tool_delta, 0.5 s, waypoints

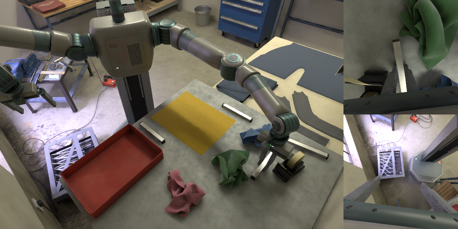R -637 666 692, -10 93 36, 97 0 26, 128. L 358 871 492, -5 100 -5, -70 0 71, 20. Base. Camera 887, -4 73 68, 100 5 0

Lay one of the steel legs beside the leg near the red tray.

R500500500 L504505425500500500480 B500500500
